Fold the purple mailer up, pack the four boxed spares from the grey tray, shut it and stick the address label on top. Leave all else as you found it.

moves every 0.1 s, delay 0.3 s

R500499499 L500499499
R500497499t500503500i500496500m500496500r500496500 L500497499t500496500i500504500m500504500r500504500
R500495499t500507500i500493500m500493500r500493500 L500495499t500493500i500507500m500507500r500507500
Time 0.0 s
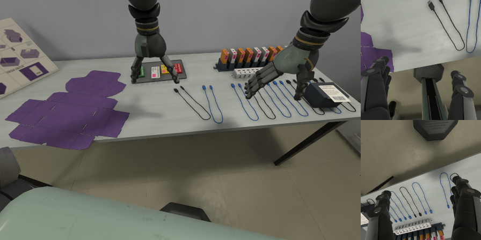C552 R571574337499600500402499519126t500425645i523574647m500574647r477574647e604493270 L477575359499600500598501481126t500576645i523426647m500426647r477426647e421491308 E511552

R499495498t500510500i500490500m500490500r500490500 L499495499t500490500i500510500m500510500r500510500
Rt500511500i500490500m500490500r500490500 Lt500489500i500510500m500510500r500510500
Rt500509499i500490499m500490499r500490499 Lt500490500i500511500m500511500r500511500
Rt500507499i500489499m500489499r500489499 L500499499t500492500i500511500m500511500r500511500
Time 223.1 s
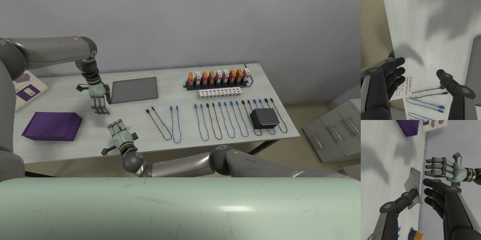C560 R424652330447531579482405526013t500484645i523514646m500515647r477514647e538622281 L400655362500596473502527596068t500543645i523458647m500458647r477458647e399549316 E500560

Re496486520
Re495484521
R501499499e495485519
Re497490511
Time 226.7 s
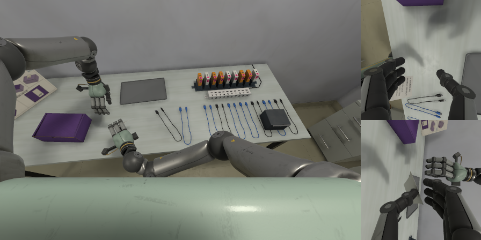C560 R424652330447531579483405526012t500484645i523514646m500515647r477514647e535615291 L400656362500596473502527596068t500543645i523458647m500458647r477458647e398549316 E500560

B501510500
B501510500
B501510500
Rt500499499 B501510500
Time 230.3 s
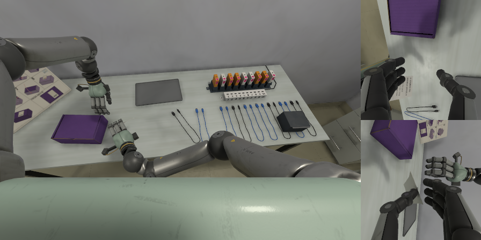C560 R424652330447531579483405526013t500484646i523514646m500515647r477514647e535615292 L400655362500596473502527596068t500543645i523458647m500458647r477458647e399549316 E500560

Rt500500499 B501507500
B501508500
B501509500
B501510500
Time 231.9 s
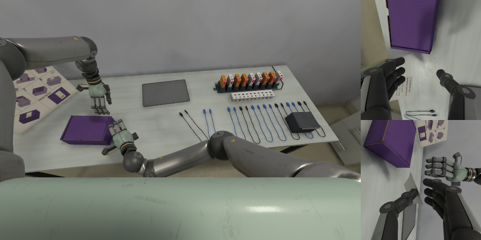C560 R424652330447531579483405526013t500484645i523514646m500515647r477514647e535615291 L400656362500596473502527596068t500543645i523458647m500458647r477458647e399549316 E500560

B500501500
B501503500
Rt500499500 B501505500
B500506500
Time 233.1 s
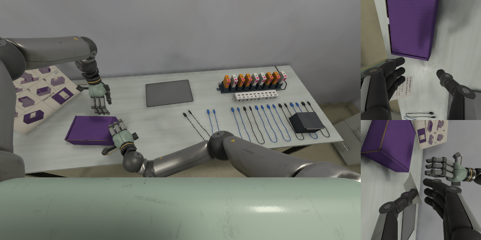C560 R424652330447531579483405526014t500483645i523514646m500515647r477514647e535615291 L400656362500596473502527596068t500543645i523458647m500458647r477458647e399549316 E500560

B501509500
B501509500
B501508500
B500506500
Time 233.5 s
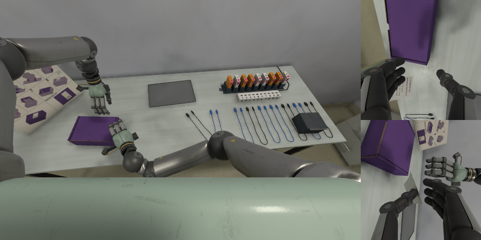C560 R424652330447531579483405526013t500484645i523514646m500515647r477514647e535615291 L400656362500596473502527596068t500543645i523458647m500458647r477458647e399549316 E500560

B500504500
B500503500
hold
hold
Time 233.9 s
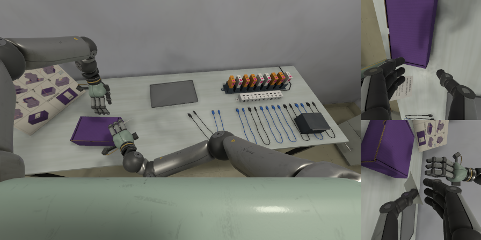C560 R424652330447531579482405526013t500484645i523514646m500515647r477514647e536615291 L401656362500596473502527596068t500543645i523458647m500458647r477458647e400549316 E500560

B501501500
B501503500
Rt500500501 B500505500
B500506500
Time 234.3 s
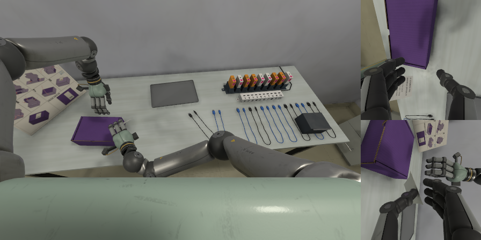C560 R424652330447531579483405526013t500484645i523514646m500515647r477514647e535615292 L400655362500596473502527596068t500543645i523458647m500458647r477458647e399549316 E500560

B501507500
B501508500
B501509500
B501510500
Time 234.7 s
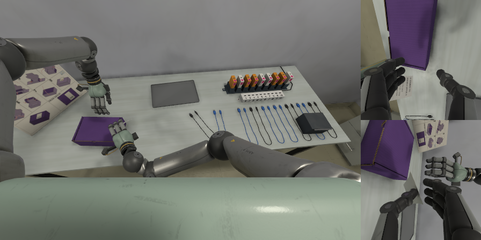C560 R424652330447531579483405526013t500484646i523514646m500515647r477514647e535615292 L400656362500596473502527596068t500543645i523458647m500458647r477458647e399549316 E500560

Rt500500499 B501510500
B501510500
B501510501
B501510500
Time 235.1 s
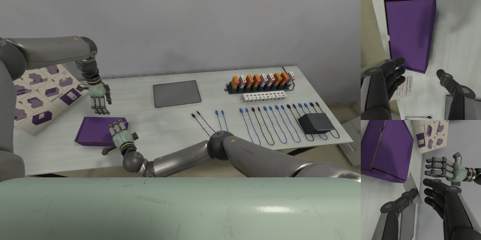C560 R424652330447531579483405526013t500484646i523514646m500515647r477514647e535615291 L400656362500596473502527596068t500543645i523458647m500458647r477458647e399549316 E500560

B501509500
B501508500
B501507500
B501507500
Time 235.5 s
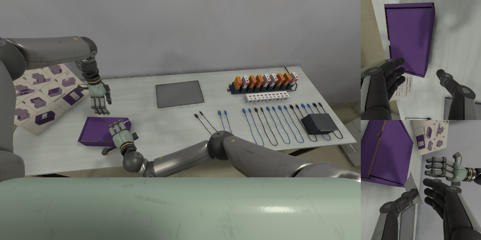C560 R424652330447531579483405526013t500484645i523514646m500515647r477514647e535615292 L400655362500596473502527596068t500543645i523458647m500458647r477458647e399549316 E500560

B501505500
B501503500
B500502500
hold
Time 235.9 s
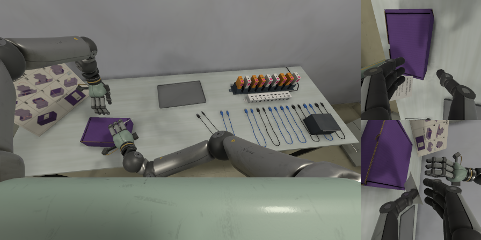C560 R424652330447531579483405526013t500484645i523514646m500515647r477514647e535615291 L400656362500596473502527596068t500543645i523458647m500458647r477458647e399549316 E500560

B500501500
B500503500
B501505500
B501506500
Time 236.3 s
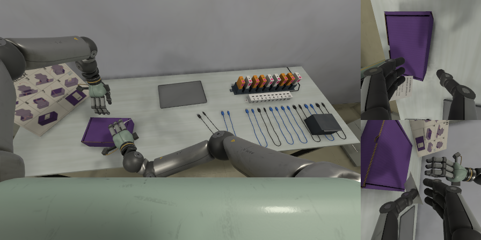C560 R424652330447531579483405526013t500484645i523514646m500515647r477514647e535615291 L400655362500596473502527596068t500543645i523458647m500458647r477458647e399549316 E500560

B501507500
B501508500
B501509500
B501509500
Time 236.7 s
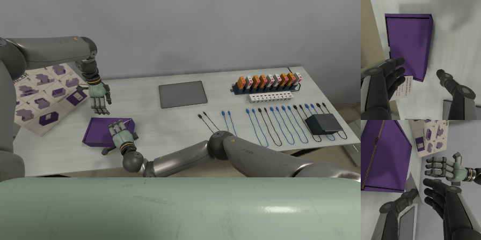C560 R424652330447531579483405526013t500484645i523514646m500515647r477514647e535615291 L400656362500596473502527596068t500543645i523458647m500458647r477458647e399549316 E500560

B501510500
B501510500
B501510500
B501510500
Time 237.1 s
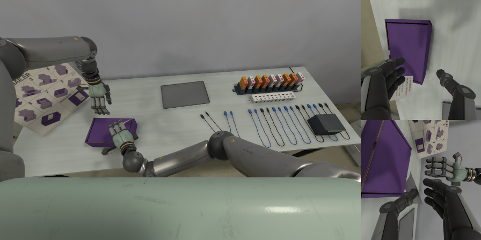C560 R424652330447531579483405526013t500484645i523514646m500515647r477514647e535615292 L400655362500596473502527596068t500543645i523458647m500458647r477458647e398549316 E500560

B501509500
B501508500
B501507500
B501506500
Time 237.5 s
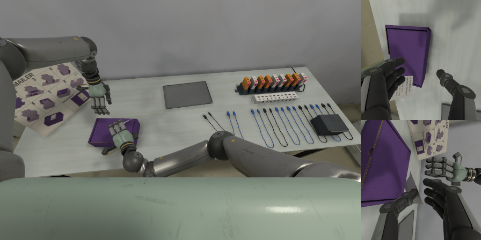C560 R424652330447531579483405526013t500484645i523514646m500515647r477514647e535615291 L400656362500596473502527596068t500543645i523458647m500458647r477458647e399549316 E500560

B500505500
B500503500
B500502500
hold
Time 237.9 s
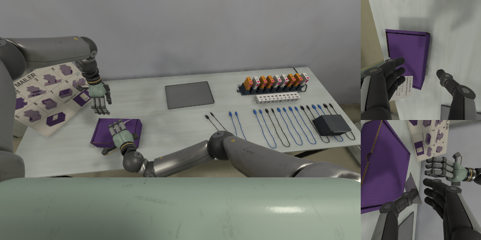C560 R424652330447531579483405526013t500484645i523514646m500515647r477514647e535615291 L400656362500596473502527596068t500543645i523458647m500458647r477458647e399549316 E500560

B500501500
B501503500
B501505500
B501506500
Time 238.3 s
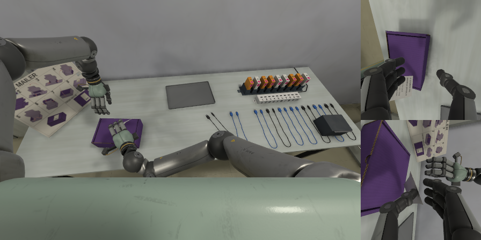C560 R424652330447531579483405526013t500484645i523514646m500515647r477514647e535615291 L400655362500596473502527596068t500543645i523458647m500458647r477458647e399549316 E500560

B501507500
B501508500
B500509500
B501509500
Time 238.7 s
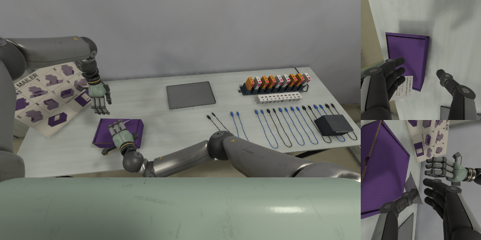C560 R424652330447531579483405526013t500484645i523514646m500515647r477514647e535615291 L400656362500596473502527596068t500543645i523458647m500458647r477458647e399549316 E500560

B501510500
Rt500500501 B501510500
L501499499 B501510500
B501509500
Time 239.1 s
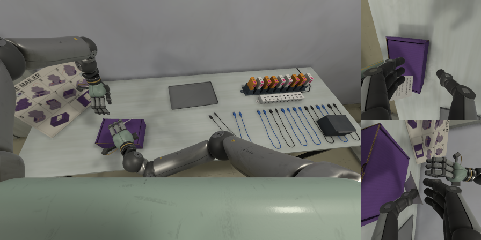C560 R424652330447531579483405526013t500484645i523514646m500515647r477514647e535615292 L400655362500596473502527596068t500543645i523458647m500458647r477458647e399549316 E500560

B501509500
B501508500
B501507500
Rt500501499 B501506500
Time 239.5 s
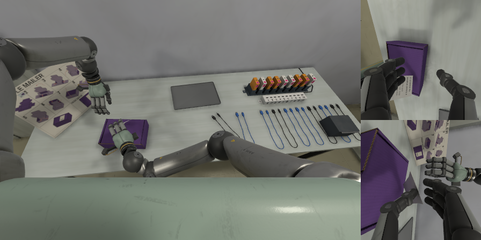C560 R424652330447531579483405526013t500484646i523514646m500515647r477514647e535615291 L400656362500596473502527596068t500543645i523458647m500458647r477458647e399549316 E500560

B501505500
hold
B500501500
B500502500
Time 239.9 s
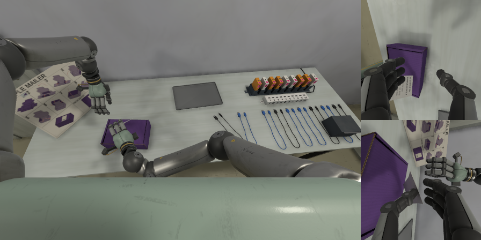C560 R424652330447531579483405526012t500485645i523514646m500515647r477514647e536615291 L400656362500596473502527596068t500543645i523458647m500458647r477458647e399549316 E500560

Rt500499500 B500503500
B500503500
hold
Rt500499500
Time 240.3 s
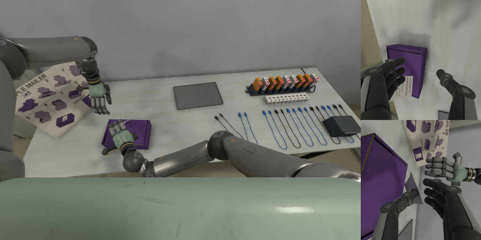C560 R424652330447531579483405526012t500485645i523514646m500515647r477514647e535615291 L400655362500596473502527596068t500543645i523458647m500458647r477458647e399549316 E500560

hold
hold
hold
hold
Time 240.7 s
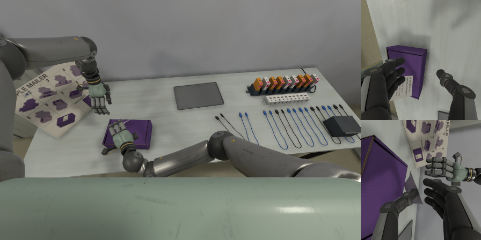C560 R424652330447531579483405526013t500484645i523514646m500515647r477514647e536615291 L400656362500596473502527596068t500543645i523458647m500458647r477458647e399549316 E500560

R501501499 L502500498
R504508498496500498500 L512504497
R506517498492501495500 L522508496
R506521495491501494500 L526511496
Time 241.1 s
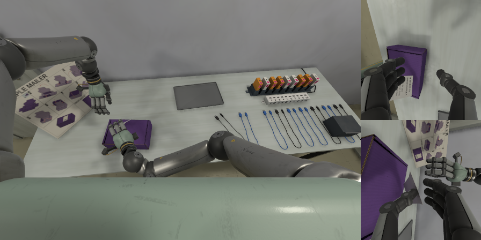C560 R424653330447531579483405526013t500484645i523514646m500515647r477514647e535615291 L401656362500596473502527596068t500543645i523458647m500458647r477458647e399549316 E500560

R504521492492500494500t500501500 L526512497
R502520491492500495500 L524514496500501500500
R501521491492500495500e501506492 L522516495
R501521492492500494500 L520517495
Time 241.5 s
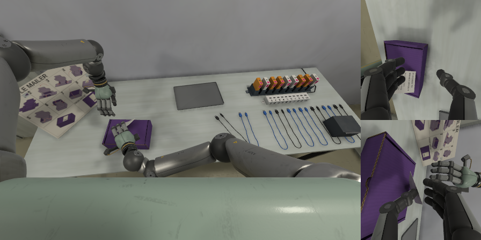C560 R426662328451545575475410537013t500484645i523514646m500515647r477514647e538617289 L410661361499596473502527596068t500543645i523458647m500458647r477458647e401552317 E500560

R501520493492500494500 L519518495
R502511495495500497500 L511510498
R501503498 L504502498
R501499499 L502499499
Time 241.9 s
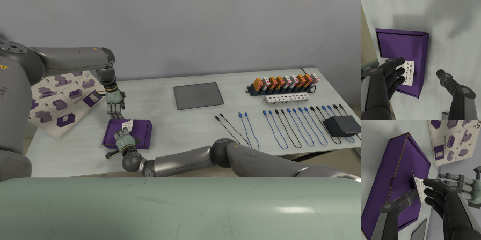C560 R426672325455557569468418548012t500484645i523514646m500515647r477514647e537620285 L419669359499596472503528596068t500543645i523458647m500458647r477458647e406557319 E500560

hold
R501499499
Rt500499500
hold
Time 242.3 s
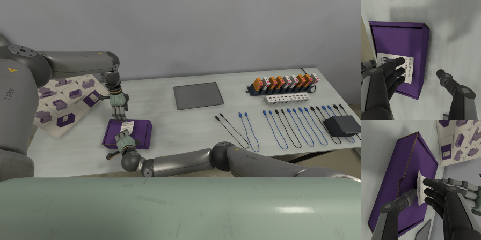C560 R426673325456559568468419549012t500485645i523514646m500515647r477514647e538621284 L420670359499596473503527596068t500543645i523458647m500458647r477458647e406557319 E500560

L502500497
L507506491
L512514485
L512519483
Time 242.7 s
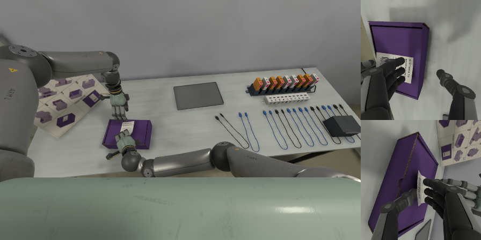C560 R426673325456559568468419549013t500484645i523514646m500515647r477514647e538621284 L420670359499596473503527596068t500543645i523458647m500458647r477458647e406557319 E500560

L509520485
L505515492e502515498
L502510497e504514500
Rt500501500 L501509498e505511501
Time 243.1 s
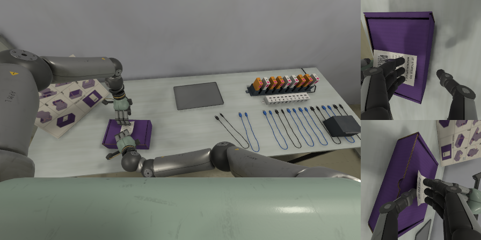C560 R426673325456559568468419549013t500484645i523514646m500515647r477514647e538621284 L424678353499596473503527596068t500543645i523458647m500458647r477458647e405562318 E500560

L501510497i500502500m500501500
hold
Lr500503500
Li500504501m500503501
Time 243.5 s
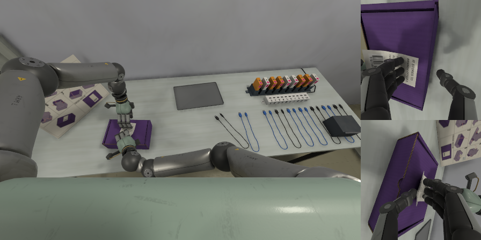C560 R426673325456558568468419549013t500484645i523514646m500515647r477514647e537621284 L425679354499596471503529596070t500543645i523456646m500456646r477456646e406565318 E500560

hold
Rt500499499i500502500m500501500r500502500 L501509497r500504501
L501510497i500505501m500504501
R501499499499500500500r500501500 Lr500505501
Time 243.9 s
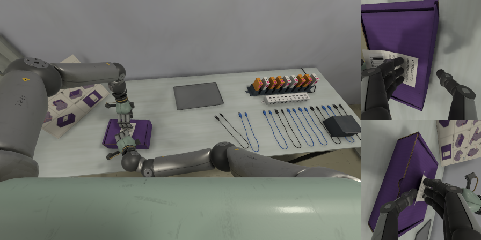C560 R426673325456559568468419549013t500484645i523514646m500515647r477514647e537621284 L425679354499595470503530595070t500544645i523456646m500456646r477456646e407565319 E500560

R501499499498500500500t500499500 Li500506501
R502498498496500500500 L501511497m500505501r500506500
R502498497494500500500 Li500507501
R502499496493500500500
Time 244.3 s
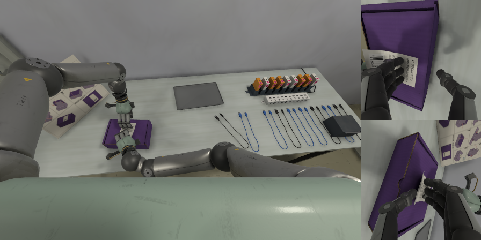C560 R426673325455559567468420550015t500483645i523515646m500515647r477515647e538621284 L425679354499595470503530595070t500544645i523456646m500456646r477456646e408565319 E500560

R501498498494500501500 Lm500506501r500507500
R501498498494500501500 Li500507501r500507501
R502499498494500500500t500501500 Li500508501
R502499498495500500500
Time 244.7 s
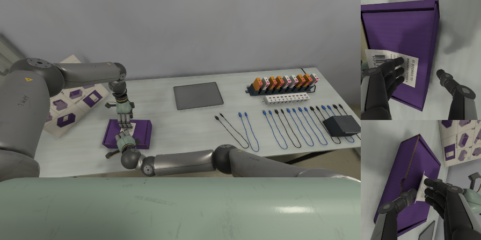C560 R426673324455565562468424556016t500482645i523516646m500515647r477515647e540623282 L424680354499595469503531595069t500544645i523456646m500457646r477456646e408566319 E500560

R501499497495500500500 Lr500507501
R501499497496500500500 Li500508501m500506502
R502498496497500500500 Lr500508501
R502498495 Lm500506501
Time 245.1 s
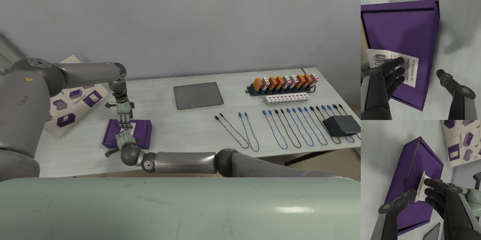C560 R427672323455570556468429563015t500483645i523516646m500515647r477515647e541625279 L424679354499595469503531595069t500544645i523457647m500457646r477457647e408566319 E500560

R502499493502500500500 Li500509500r500508500
R502499492504500500500
Lm500506501
hold
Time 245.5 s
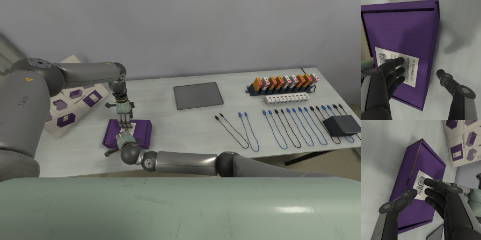C560 R427672321455571554468431565015t500483645i523516646m500515647r477515647e542625278 L424679354499595469503531595069t500544645i523457647m500457647r477457647e408566319 E500560

hold
Lm500506501
Lm500506500
Lr500508499
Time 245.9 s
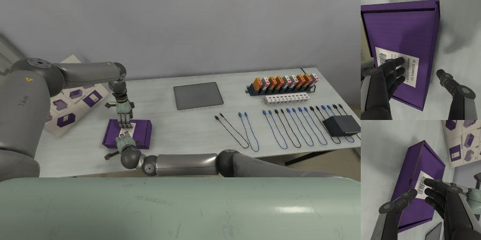C560 R428672320455569556468429562015t500483645i523516646m500515647r477515647e542625280 L424679354499595469503531595068t500544645i523458647m500458647r477458647e408566319 E500560

R501500500 Li500509499
R502501500
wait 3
R504500488500498500500e505499504 L503504499504503500500r500508500
R506501476501495499500t500503499i500499500m500498500r500498500 L505498500504506500500
R505508476502489497500t500501500m500499500r500499500 L504494505504505500500i500507500
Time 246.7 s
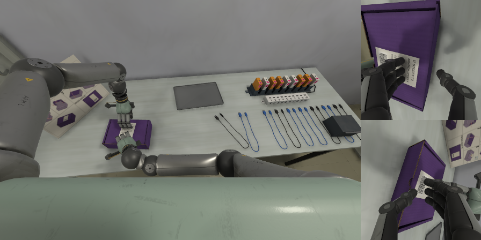C560 R428672320455569556468429562015t500483645i523516646m500515647r477515647e542625280 L424679354499595469503531595068t500544645i523458646m500458646r477458646e408566319 E500560

R502516479503483496500t500504500i500496500m500495500r500496500 L503492510r500505500
R500520483504482496500t500504500i500496500r500496500 L502496511i500497501m500498500r500497501
R500520487503483496500i500496500r500496500 L502502510i500494501m500496500r500494501
R501517497502489497500i500499500r500499500 L502507506i500493500m500495499r500494500
